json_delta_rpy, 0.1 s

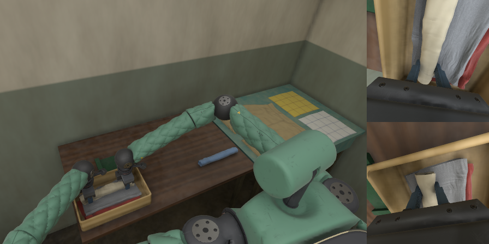R 610 397 26, 13 1 -99, -98 -15 -13, 32. L 584 572 26, 11 2 -99, -98 -14 -11, 35. Camera -224 486 1073, 72 -32 -62, -35 -93 7

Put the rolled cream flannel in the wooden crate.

{"right": {"position": {"x": 0.0, "y": -0.3, "z": 0.4}, "rotation": {"roll": 0.0, "pitch": 0.3, "yaw": 0.0}, "grip": 0.33}, "left": {"position": {"x": -0.1, "y": -0.2, "z": 0.8}, "rotation": {"roll": -0.2, "pitch": 0.4, "yaw": 0.0}, "grip": 0.34}}
